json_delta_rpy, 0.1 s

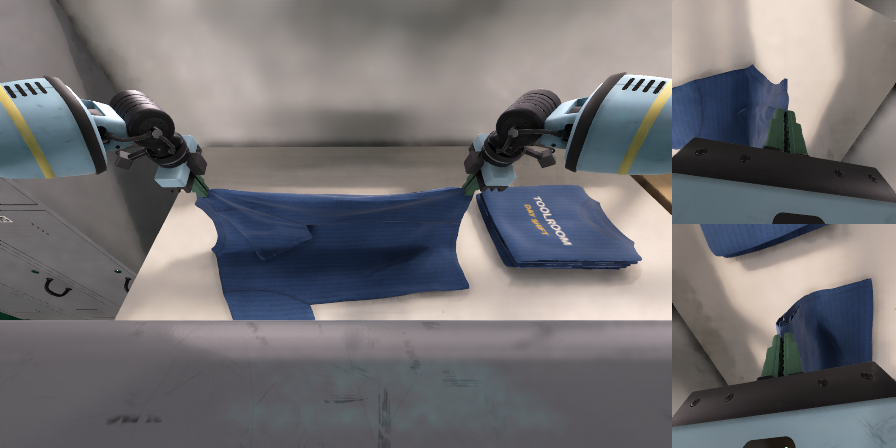R 536 -314 999, 22 0 -98, -98 0 -22, 3. L 532 316 997, 21 0 -98, 98 2 21, 4. Base. Head 0 52. Camera 92 0 1432, 62 0 -79, 0 -100 0

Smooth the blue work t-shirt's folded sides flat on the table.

{"right": {"position": {"x": -6.8, "y": -0.1, "z": 0.5}, "grip": 0.01}, "left": {"position": {"x": -7.6, "y": 0.2, "z": -0.6}, "grip": 0.02}, "base": {"forward": 7.4, "left": 0.0, "turn_left": 0.0}}
